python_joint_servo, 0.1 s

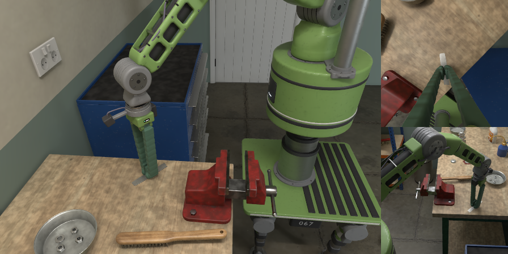R joints -39 61 71 0 48 -9, 607 441 22, 0 1 -100, 74 -67 -1, 0. Torso joints 114. Camera 365 1061 646, 13 -80 -58, -99 -13 -5
arm.servo_j([-0.684, 1.060, 1.244, 0.008, 0.836, -0.162])
arm.gripper.move(0.000)
torso.move(0.114)

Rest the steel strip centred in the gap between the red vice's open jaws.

arm.servo_j([-0.654, 1.083, 1.207, -0.002, 0.849, -0.350])
